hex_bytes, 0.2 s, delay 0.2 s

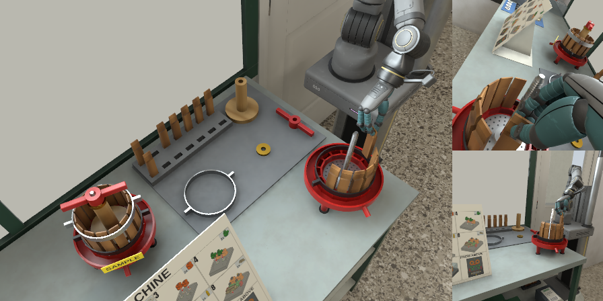R 315 798 640, 13 94 -32, -93 0 -37, 1, tips 13 33 105, 20 47 105, 6 47 105. Base. Camera 1024, -5 80 59, 100 6 0

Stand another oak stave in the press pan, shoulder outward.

7FC7EA8607EE7F97F9FFF800800800800800800800800800800800800
